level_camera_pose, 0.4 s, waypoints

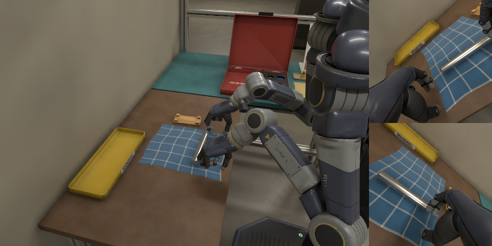R 133 602 818, -1 100 0, -96 -1 29, 35, tips 15 22 124, 24 72 125, 6 72 125, -10 40 66, -22 39 60. L 100 595 616, 0 100 0, 96 0 -29, 35, tips 15 -22 124, 24 -72 125, 7 -72 125, -10 -40 66, -21 -39 60. Base. Camera 1508, 0 57 82, 100 0 0
R533651455499600500404499529035t500500500i500500500m500500500r500500500l500500500 L525649404500600500596500471035t500500500i500500500m500500500r500500500l500500500 B500500500

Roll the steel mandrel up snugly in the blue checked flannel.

R541657461500600500404500529035 L527658409500600499596500471035i500500501m499501500l500500501
